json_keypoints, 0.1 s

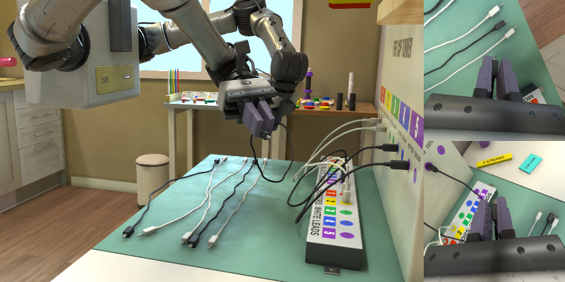R 530 -299 199, 52 -69 -50, -82 -56 -7, 11. L 494 82 132, -29 32 -90, 69 72 4, 11. Base. Camera 628 -980 323, -26 94 -22, 96 27 1
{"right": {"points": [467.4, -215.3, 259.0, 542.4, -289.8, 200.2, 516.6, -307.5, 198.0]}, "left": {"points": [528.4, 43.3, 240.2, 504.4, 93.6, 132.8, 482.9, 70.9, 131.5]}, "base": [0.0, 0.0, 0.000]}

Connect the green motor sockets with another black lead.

{"right": {"points": [492.7, -195.9, 275.6, 576.2, -259.4, 216.5, 562.0, -273.2, 214.6]}, "left": {"points": [551.0, 47.5, 270.4, 536.1, 80.8, 155.6, 522.7, 66.0, 154.8]}}
